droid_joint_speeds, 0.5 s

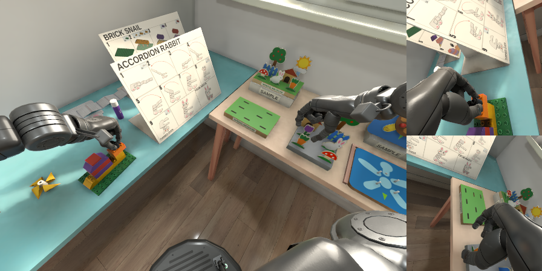R joints 44 138 -52 135 112 -25 6, 300 -439 933, 0 1 -100, 100 0 0, 28, tips 15 17 124, 15 76 125, 6 44 74, -10 40 66, -21 39 60. L joints 104 41 -105 110 63 -49 48, 521 86 828, 0 0 -100, -84 54 0, 2, tips 15 -36 124, 16 -61 125, 6 -45 63, -10 -42 56, -22 -42 51. Torso joints 195. Base. Camera 139 -33 1272, 56 -28 -78, -38 -92 6

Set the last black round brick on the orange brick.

[0.00, 0.00, 0.00, 0.00, 0.00, 0.00, 0.00, 0.70, 0.000, 0.000, 0.000, 0.000, 0.000, 0.000, 0.000, 0.000, 0.000, 0.000, 0.000, 0.000, 0.000, 0.000, 0.000, -0.02, -0.01, -0.01, 0.00, -0.03, -0.01, 0.02, 1.00, 0.000, 0.000, 0.000, 0.000, 0.000, 0.000, 0.000, 0.000, 0.000, 0.000, 0.000, 0.000, 0.000, 0.000, 0.000, 0.000, 0.000, 0.000, 0.000]
